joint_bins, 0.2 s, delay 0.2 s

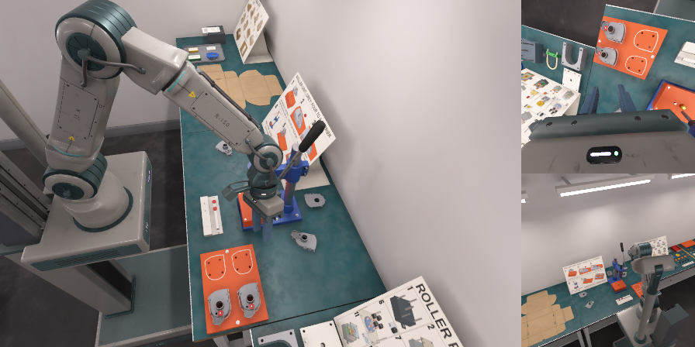R joints 9 25 -8 111 -25 45 -19, 490 -202 244, -8 -35 -93, -36 88 -30, 34. Torso joints 599. Camera 398 -526 888, 16 62 -77, 98 -22 2

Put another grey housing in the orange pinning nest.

150 149 153 99 142 147 59 80 128
